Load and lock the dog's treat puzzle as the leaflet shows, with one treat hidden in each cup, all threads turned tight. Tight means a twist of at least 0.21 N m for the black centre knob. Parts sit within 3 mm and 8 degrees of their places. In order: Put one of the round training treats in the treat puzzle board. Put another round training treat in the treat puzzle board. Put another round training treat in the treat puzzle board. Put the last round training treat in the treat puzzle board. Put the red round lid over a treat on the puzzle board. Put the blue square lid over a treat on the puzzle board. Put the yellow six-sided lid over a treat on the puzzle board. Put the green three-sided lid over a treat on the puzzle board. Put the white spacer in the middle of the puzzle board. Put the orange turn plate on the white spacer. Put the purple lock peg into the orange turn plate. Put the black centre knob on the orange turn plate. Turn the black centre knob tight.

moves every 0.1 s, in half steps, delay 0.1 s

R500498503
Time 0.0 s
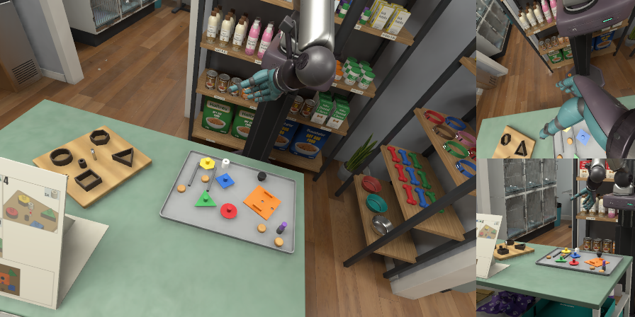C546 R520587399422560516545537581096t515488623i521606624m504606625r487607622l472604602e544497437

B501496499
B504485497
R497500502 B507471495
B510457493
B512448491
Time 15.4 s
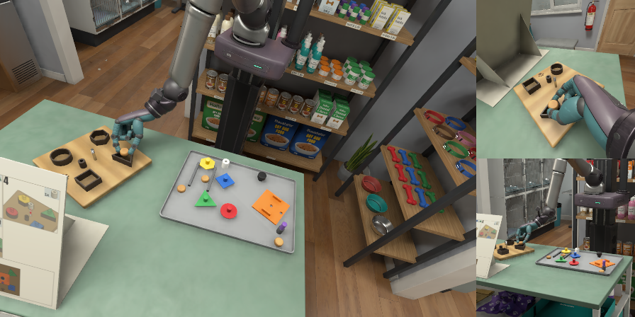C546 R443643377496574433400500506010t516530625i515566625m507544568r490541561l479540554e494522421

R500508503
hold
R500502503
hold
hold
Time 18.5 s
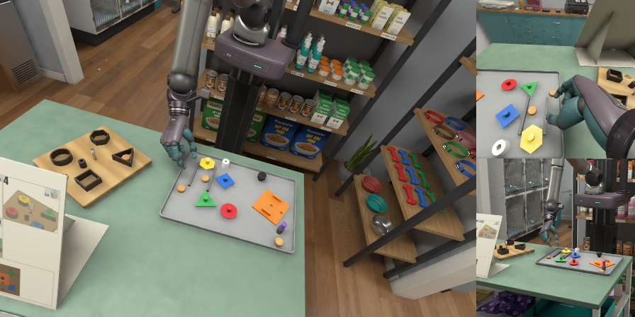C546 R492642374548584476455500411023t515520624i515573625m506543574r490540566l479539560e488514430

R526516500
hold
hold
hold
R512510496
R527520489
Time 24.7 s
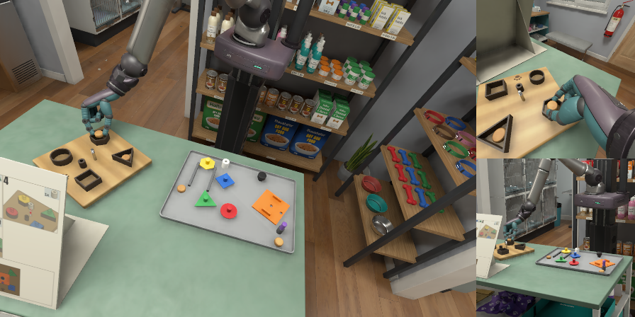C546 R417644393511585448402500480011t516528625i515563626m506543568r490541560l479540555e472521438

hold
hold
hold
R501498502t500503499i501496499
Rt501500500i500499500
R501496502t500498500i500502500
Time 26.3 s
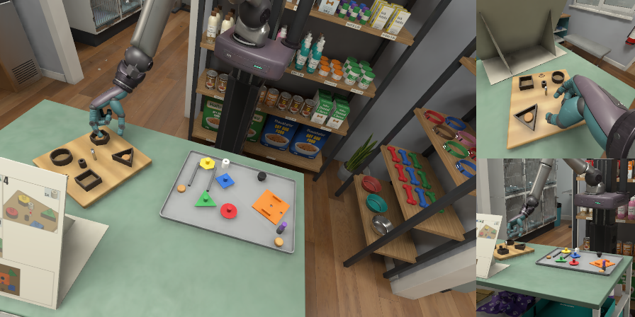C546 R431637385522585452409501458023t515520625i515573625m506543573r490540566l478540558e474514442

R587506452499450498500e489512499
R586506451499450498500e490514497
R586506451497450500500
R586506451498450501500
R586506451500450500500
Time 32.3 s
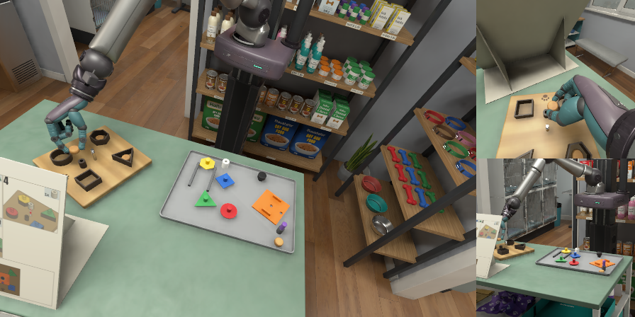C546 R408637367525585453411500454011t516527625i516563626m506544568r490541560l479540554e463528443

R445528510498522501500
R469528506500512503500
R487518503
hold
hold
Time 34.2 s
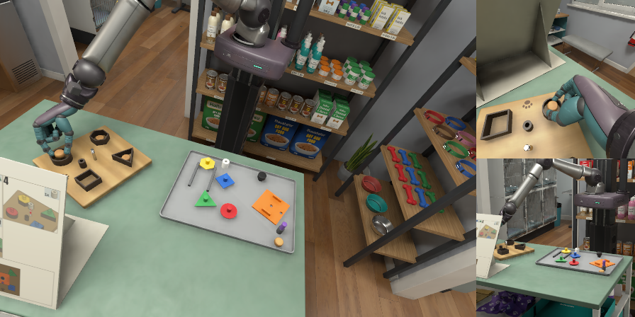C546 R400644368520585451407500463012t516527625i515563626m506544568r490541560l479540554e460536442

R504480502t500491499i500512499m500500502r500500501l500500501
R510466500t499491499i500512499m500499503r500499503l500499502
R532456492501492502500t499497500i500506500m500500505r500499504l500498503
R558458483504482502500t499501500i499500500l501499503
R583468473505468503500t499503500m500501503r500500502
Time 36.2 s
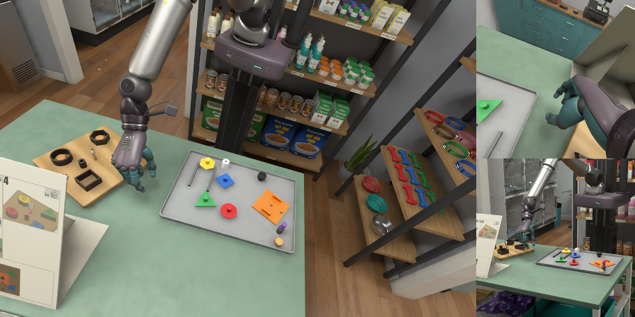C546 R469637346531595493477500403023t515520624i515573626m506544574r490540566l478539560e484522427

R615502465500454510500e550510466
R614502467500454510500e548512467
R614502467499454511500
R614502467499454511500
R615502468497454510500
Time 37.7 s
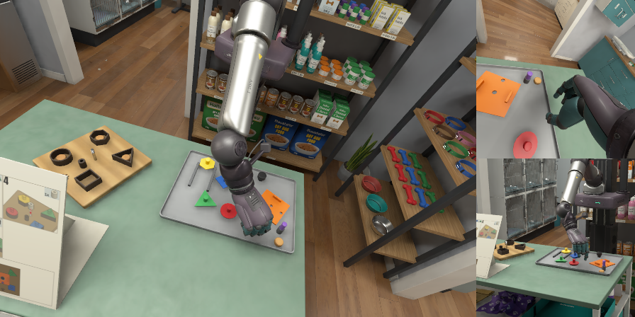C546 R541640324505600505571500430023t515520624i515573626m506544574r490540566l478539560e521535409

R591512477492460506500
R570516483492470503500
R550520489494480502500
R529516495
hold
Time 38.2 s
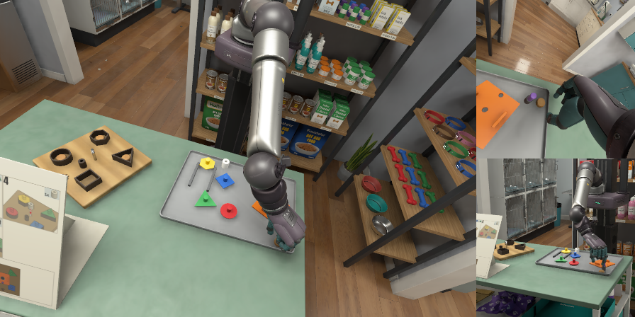C546 R559643319500600501587500451023t515520624i515573626m506544574r490540566l478539560e530547405

hold
hold
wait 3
R495496504
hold
hold
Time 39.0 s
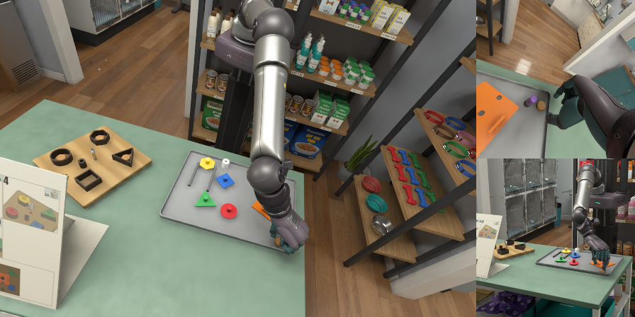C546 R561644319500600501588500452023t515520624i515573626m506544574r490540566l478539560e531549405

hold
hold
R502510509
R504522515
R508532519
R506534518
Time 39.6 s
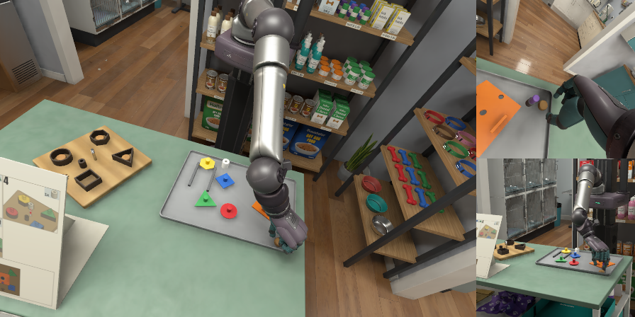C546 R561647320500600501588500452023t515520624i515573626m506544574r490540566l478539560e531549405

R505532513
R503528510498498501500
R501522507
R501514504
R500508503
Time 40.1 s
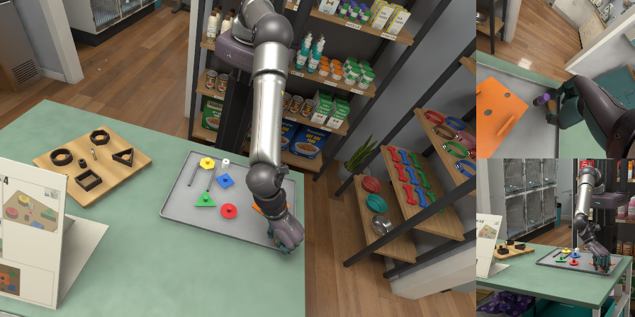C546 R562653322500600500588500453023t515520624i515573626m506544574r490540566l478539560e531552405

hold
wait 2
Rt500504500i500495500
hold
Rt500504500i500494500
Rt500504500i500494500
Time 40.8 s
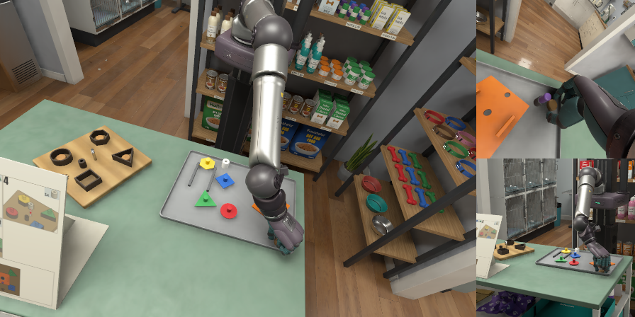C546 R562654321500600500588500453019t515523624i515570626m506544574r490540566l478539560e532553405

Rt500504500i500494500
Rt500504500i500493500
R498500504t500504500i501493499
Rt500503499i501494498
Rt500506498i501492497m500500497r500500497l501501498
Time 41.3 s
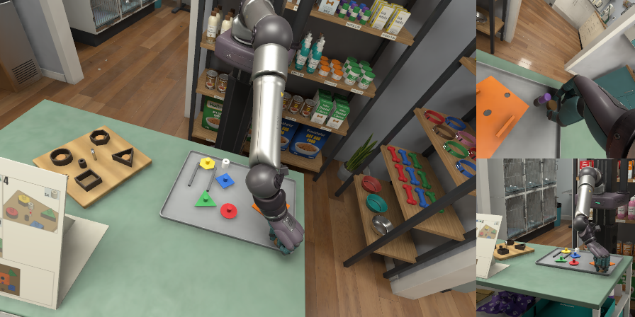C546 R562654321500600500588500453012t515527625i515564626m507544574r490540566l478539560e532553405

Ri501493498
R498492504t501509498m500500497r500500497l501500497
R498482504m500500497r500500497l500500498
R492466503500504500500t501508499m500500497r500500497l500500498
R482450506500510500500t500505499i500494499m500500497l500500498
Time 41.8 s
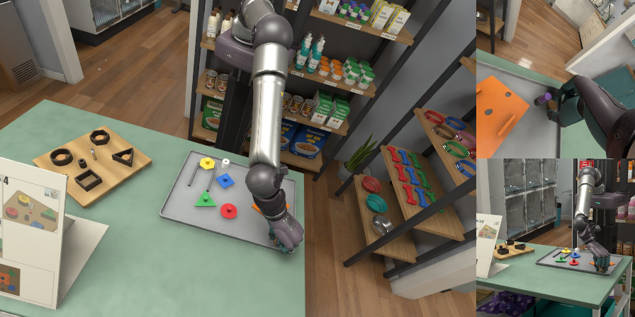C546 R562653322500600500588500453011t515528624i515563626m507544570r490540562l479539556e531552405

R462442510500518500500r500501499l500501498
R437442517500526500500l500501499e465422517
R409450520500532500500t501505499i501495499
R389460526500536500500
R375472529500538500500
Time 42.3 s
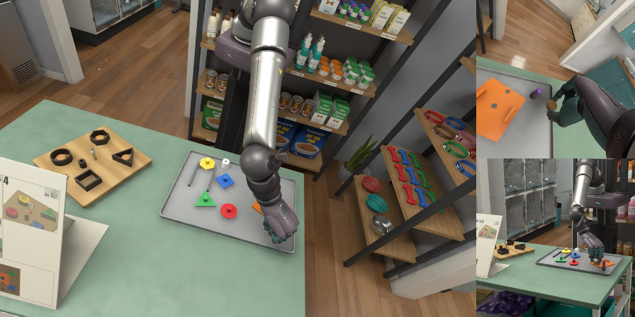C546 R551642324500600500579500439012t515527624i515563626m507544567r490541560l478540554e524535409

R367480531500538500500
R364488531500538500500e432462523
R361492530500538500500
R362496532500538500500
R362496532500538500500
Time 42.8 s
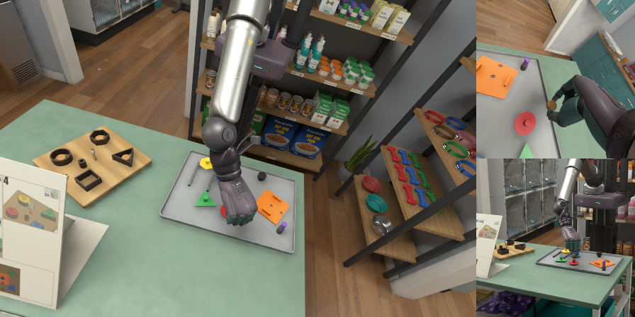C546 R525639329500600500561500421012t515527624i515563626m507544567r490541560l478540554e513527413

R363496533500538500500e439484525
R362496532500538500500e440488524
R362496532500538500500e443492524
R364496531500536500500e449496522
R363496529500538500500e452500520
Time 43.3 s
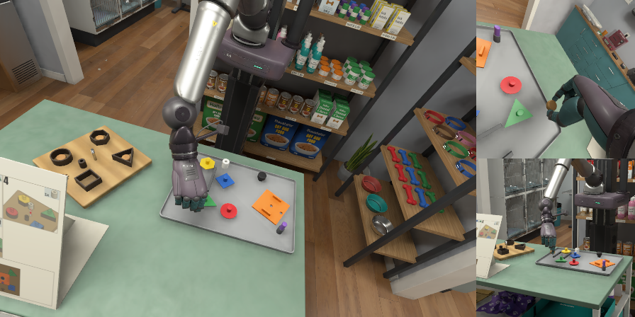C546 R496639335500600500537500407012t515527624i515563626m507544567r490541560l478540554e500523418

R364496531500538500500
R362496532500538503500
R362496532498538501500
R362496532498538501500e465514510
R363496529500538500500e465518510
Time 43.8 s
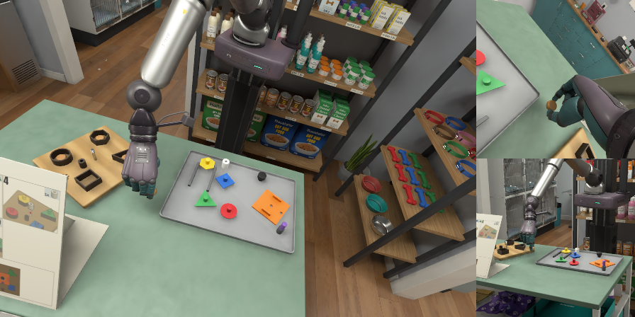C546 R467638342500600500510500401012t515527624i515563626m507544567r490541560l478540554e491523422

R364498531500538500500
R368500530500538500500
R377502528500536500500
R390504525501536502500
R412510521500530503500
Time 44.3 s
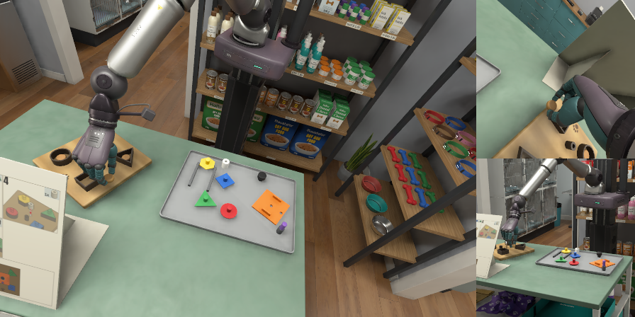C546 R439638347501600500482500402012t515527624i515563626m507544567r490541560l478540554e484527424

R436516515500522503500
R460516511
R479510506
hold
R500500503
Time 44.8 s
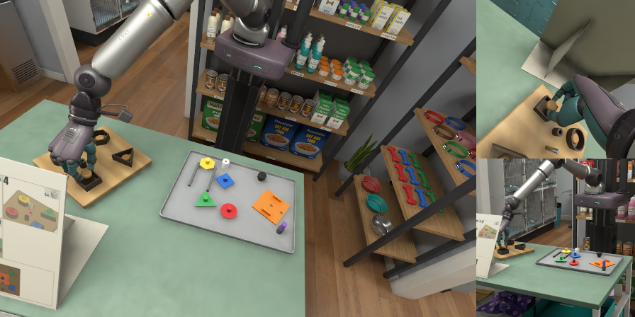C546 R425641350500600500468500405012t515527624i515563626m507544567r490541560l478540554e482533423

hold
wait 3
R501498502499500498500
R504498502
hold
hold
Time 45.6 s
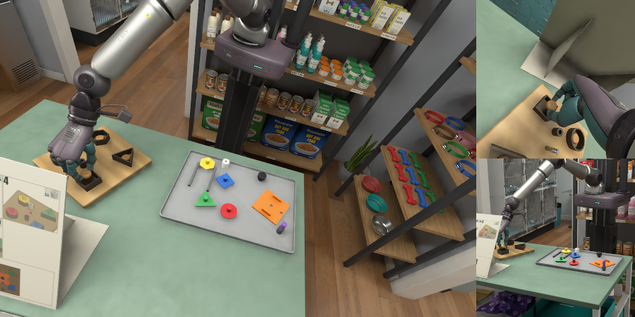C546 R425641350500600500468500405012t515527624i515563626m507544567r490541560l478540554e482533423

hold
R500504503
R500508503e494510499
R501512504e493510501
R501512504e494510499
R501512504e496510498
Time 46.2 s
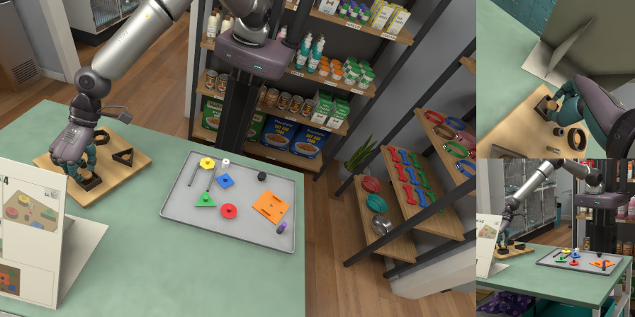C546 R426643350500600499468500405012t515527624i515563626m507544567r490541560l478540554e481534423

R501510502e499512496
Re499508498
hold
R501502502
hold
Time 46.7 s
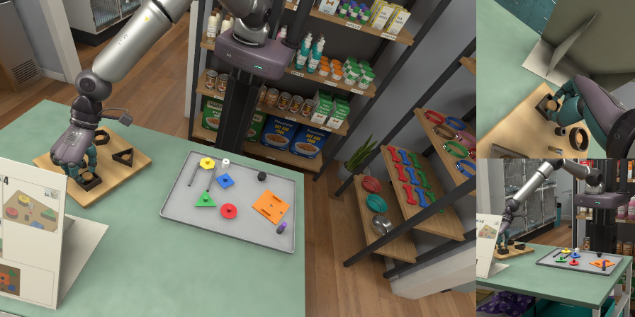C546 R425644351500600500468500405012t515527624i515563626m507544567r490541560l478540554e481535423

Rt500506499i500494498r500501500
Rt500507499
Rt500503499i500497499
R501500502t501500500i500500501r500499500
Rt500498500i500502500
R501498502500500500500t500495500i500504500
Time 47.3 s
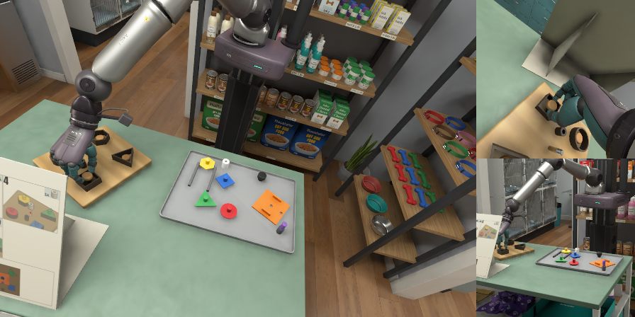C546 R425644351500600500468500405012t515527624i515564626m507544567r490541560l478540554e481535423

R502488503t500491500i500511499m500500502r500500501l500500501
R504474502t500491500i500512499r500500502l500499503
R517460502499504498500t500498500m500501503r500499503l501498503
R540458502498508494500t500502500i500501500m500500505r500499503l501499503e522456506
R566462504495514487500i500497500r500500502
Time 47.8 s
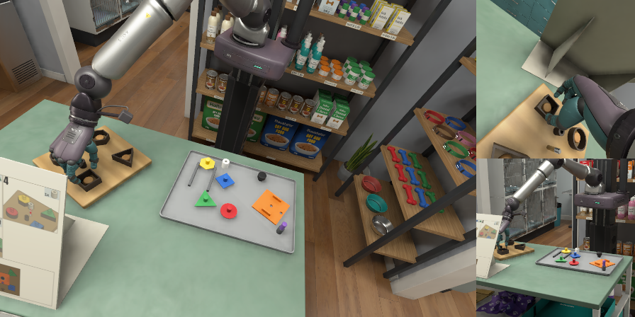C546 R426641351500600500468500405027t515518624i515576625m507544569r490540562l478539557e482532423

R593472506492520481500r500500502l500500502
R613484505490524475500
R625494506489526473500r500500501
R617500507489524476500e478462540
R597500507490520480500e457476546
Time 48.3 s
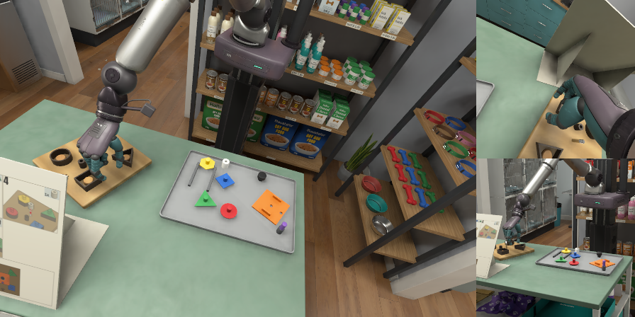C546 R446636351514599493455500411023t515521624i515573625m507544574r490540565l479539559e487520427

R580502508492516483500
R570502508493514485500
R582504507492516486500
R601504505488520484500
R616500505482526481500
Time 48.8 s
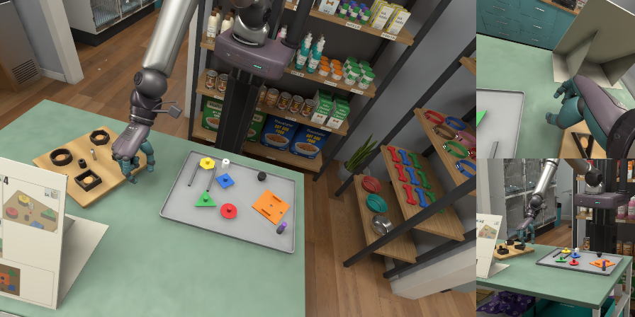C546 R467637351526595483442501418023t515521624i515573625m507544574r490540565l479539560e494514426

R623500508481528479500
R626502508481528479500e634500464
R627504507481528479500e632508470
R626504508480528480500
R624506509478528482500
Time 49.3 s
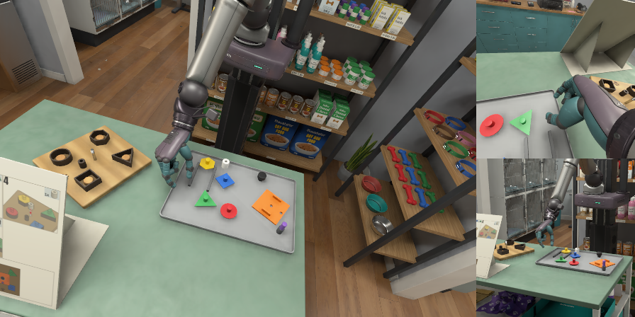C546 R491637352534588467429500429023t515521624i515573625m507544574r490540565l479539560e517514420

R613510511478528482500
R599514509476528483500
R579518507480524485500
R559522507487516490500
R538518506
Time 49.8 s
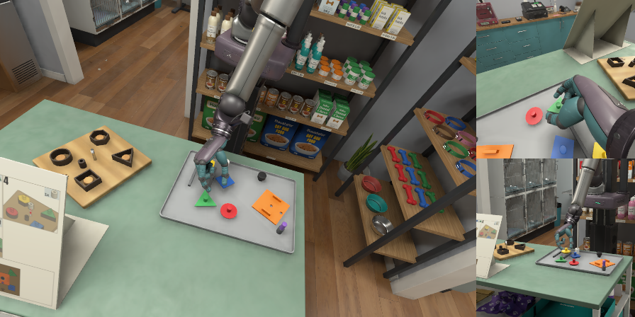C546 R516639352536576446416500446023t515521624i515573625m507544574r490540565l479539560e541520416

R518512504
hold
hold
hold
hold
hold
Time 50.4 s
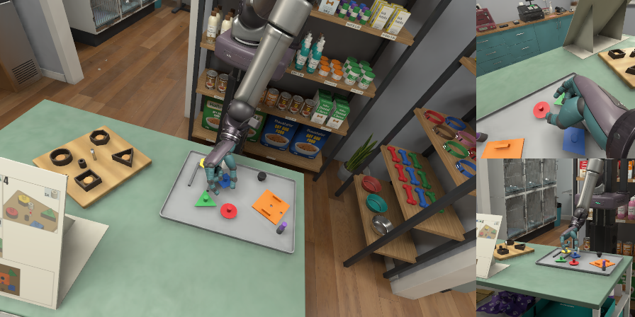C546 R519641352536575444415501447023t515521624i515573625m507544574r490540565l479539560e543521416

hold
R497498502
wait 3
R505506493t500504500i500496500
R512514483497502500500
R519522472t499500500i500499500e527532489
R521524468t500504499i500497499l500500499
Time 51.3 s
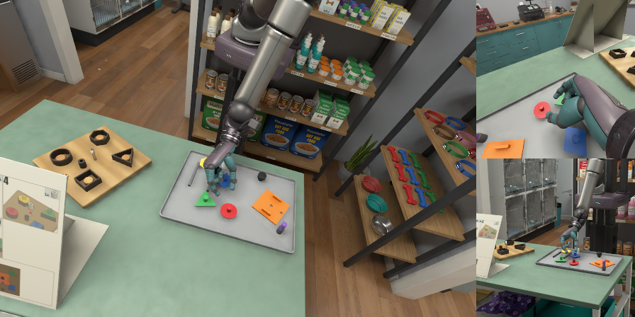C546 R520643350535574443415501448018t515524624i515570625m507544574r490540565l479539560e545524415

R519526470498500501500t500499500i500501500l500501500
R516524475t500504500i500497500l500500499
R512524480t500505499i500496499m500500497r500500497l501500498
R509522485i500495499l501500497
R504518492t500498501i500501501m499500501r500500501l500500501
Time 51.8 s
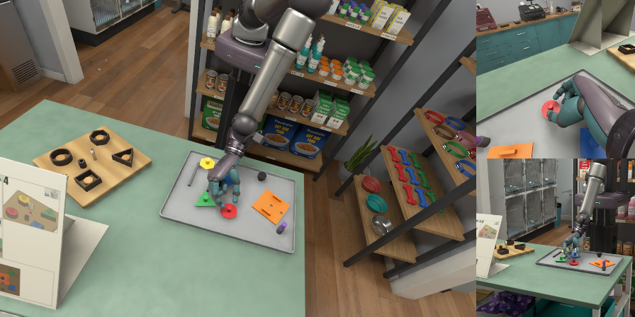C546 R524648344535574442415500448014t515527624i515567625m507544573r490540565l479539558e548530413

R502514496t500496501
R500508500
Rm500500501
hold
hold
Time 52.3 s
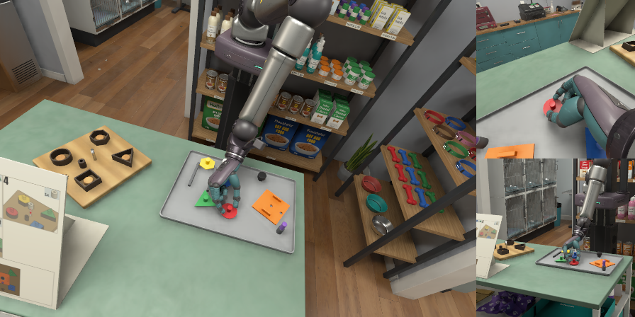C546 R525651343535574443415500448016t515525624i516568626m506544574r490540566l479539559e549533412

Rt500505500i500495500
hold
Rt500505500i500494500
Rt500504500i500494500
Rt500504500i500494500
Rt500504500i501494500
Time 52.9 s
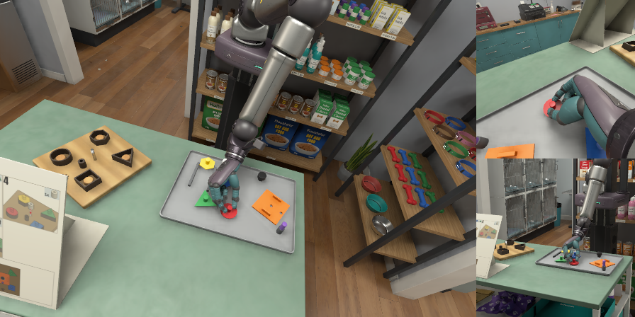C546 R525651343535574443415500448006t515531624i516561626m506544574r490540566l479539559e549533412

Rt499500500i501497500
Rt500504499i501495498
Rt501509497i501491496m500500497r500501498l500501498
Rt501512496i501489496r500500497l501500497
R500492503m500500497l501501497
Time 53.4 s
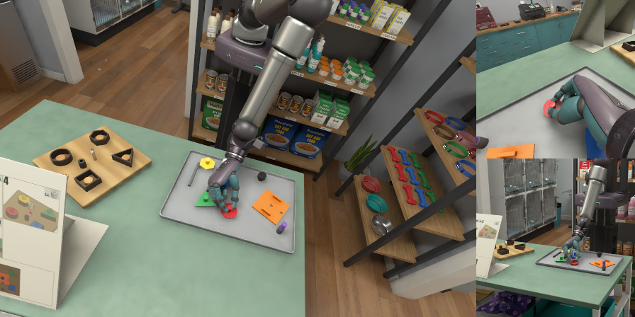C546 R525651343535574443415500448003t515533624i516558625m506544572r490540564l479540557e549533412

R500480503m500500497r500500497l501501498
R491466505500502500500i502489496m500500497r500500497l500500498
R478454507500506500500m500500497r500500497l500500498
R454450513500512500500
R430452517500516500500m500500497r500501497l500501498
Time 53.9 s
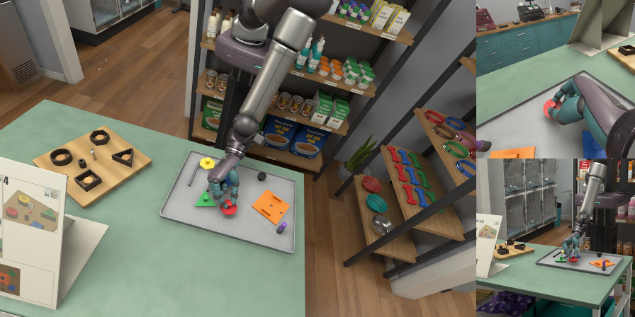C546 R523646343534574442414500450003t515533624i516558625m506544568r491540560l479540554e548529413

R406458523500520500500e466468509
R389466526500522500500m500500497l500501498e455474505
R374472530500524500500m500500497r499501498l500501498e444480500
R368476532499524498500e438484498
R365480532499522498500
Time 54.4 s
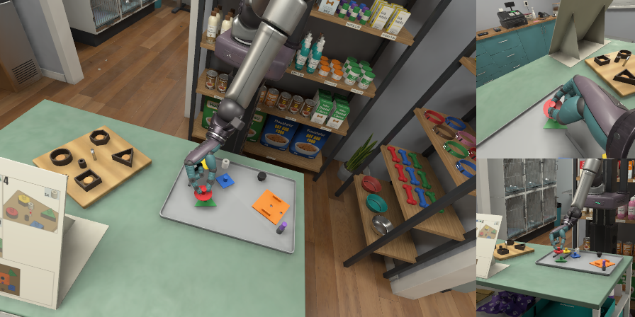C546 R498637348523574437406500465003t515533624i516558625m506544563r490541556l478542551e538521415

R365482532500522500500t502511497m500501499r500502499
R364482531500522500500
R364482531500524500500
R365484532500524500500e434498503
R365484532500524500500e437502504
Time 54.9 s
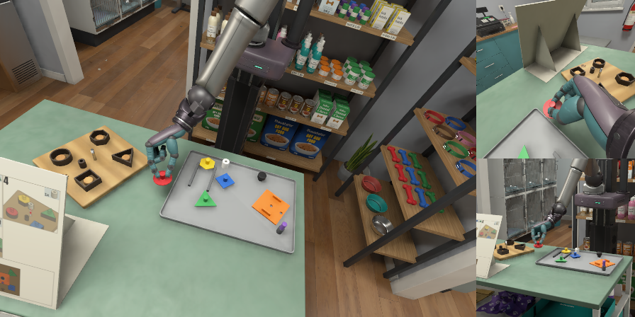C546 R472634354514574434402500479004t516533624i516557625m506545563r490543556l478542551e525519415

R365484532500524500500e437504507
R363482533500524500500e435504508
R365484532500522500500
R365484532500522500500
R364486531500522500500
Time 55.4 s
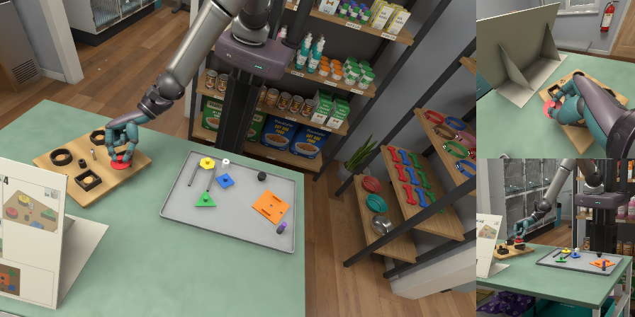C546 R443631360503574433400500496004t516533624i516557625m506545563r490543556l478542551e511519417

R364488531498524501500
R367496531501524502500
R371504530501524502500
R381516527500524500500
R399528523498522501500e465560487
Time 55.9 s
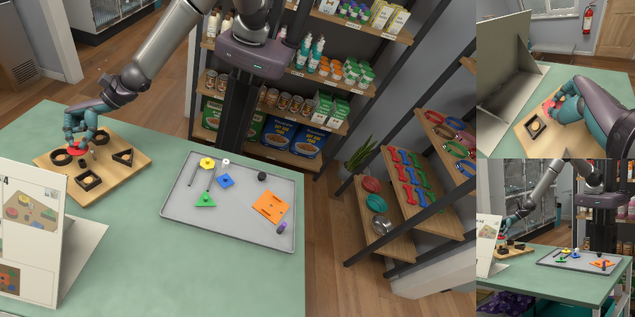C546 R412631367490574434401500515004t516533624i516557625m506545563r490543556l478542551e494525419

R425538518500518500500e478566482
R453542511500514500500
R475536507
hold
hold
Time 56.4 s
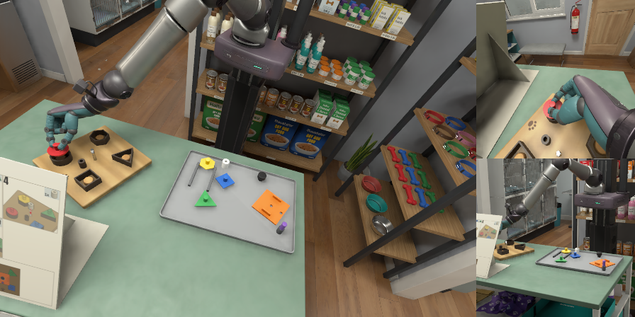C546 R401639369484574435403500524004t516533624i516557625m506545563r490543556l478542551e491536417

R500500503
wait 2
R501504502
R503510500
R503514500
R503516500
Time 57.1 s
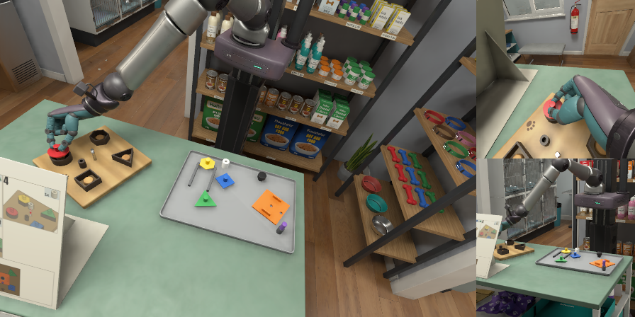C546 R401640369484574435403500524004t516533624i516557625m506545563r490543556l478542551e491537416

R501514502
R501512502
R501508502
hold
hold
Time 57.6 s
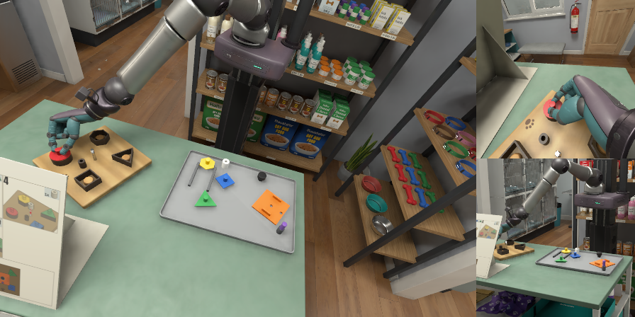C546 R401643369484574435403500524004t516533624i516558625m506545563r490543556l478542551e491540415

hold
hold
hold
R502500503
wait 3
Rt501506499i501495499
R501498502t500499500i500499500
Rt500498500i500502500
R501494502t500496500i500504500
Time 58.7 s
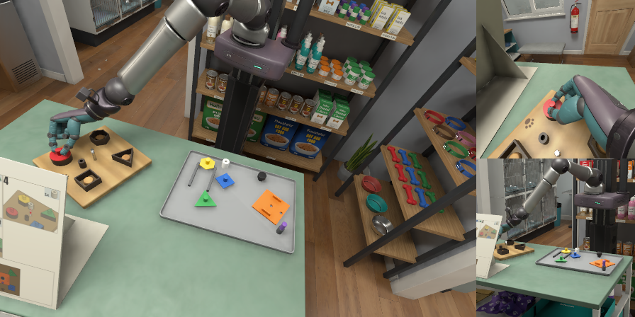C546 R401643369484574435403500524006t516532624i516559626m506545563r490543556l478542551e491539415

R503480500t500492500i499510499m500500502r500499502l500499501
R508466501t500494500m500497504r500498506l501497503
R529458505500496500500t499496500m500499505r500499504l500498505
R553458506501492502500t499499500i499501500m500499507r500497504l500499503
R584468510503488500500m500500506r500498504l500500502
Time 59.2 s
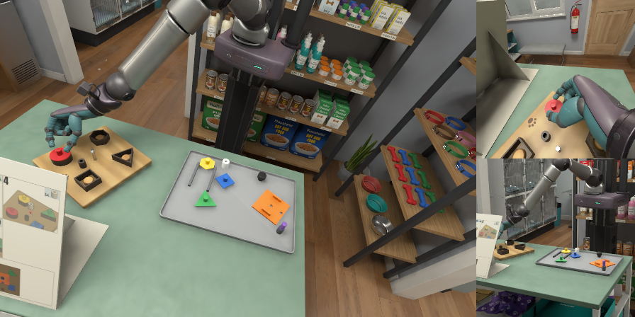C546 R405637369485574435402500522017t515525624i515569625m506543568r490541561l478539555e494533417

R607478513503486500500m500500505l501500502
R622488513504484499500e565458495
R629496516504484499500m500500502r500500502l500500502
R631500514504484499500l500500502
R632502513502484499500r500501501
